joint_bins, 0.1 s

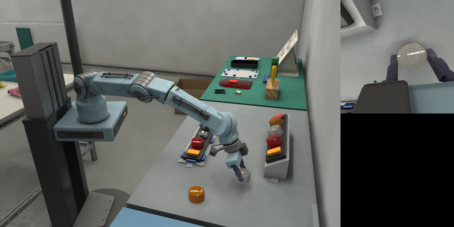R joints 38 75 24 41 -34 49 -21, 753 -381 54, 41 -11 -90, -26 -97 0, 55. Torso joints 538. Base. Camera 595 -1314 719, -10 90 -42, 100 9 -4

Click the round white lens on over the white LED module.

128 115 126 148 129 120 138 161 128 128 128 128
